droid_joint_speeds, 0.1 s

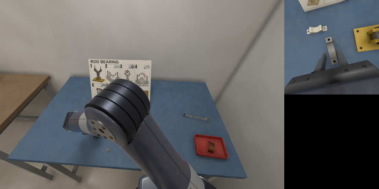R joints -63 44 84 -33 43 80, 374 437 73, 43 4 -90, 10 -100 1, 37. Torso joints 515. Base. Head 2 45. Camera 22 159 692, 70 3 -71, 4 -100 0

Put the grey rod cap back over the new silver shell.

[0.06, 0.18, -0.04, -0.07, -0.15, 0.05, 0.67, -0.001, 0.000, 0.000, 0.00, 0.00, 0.00]
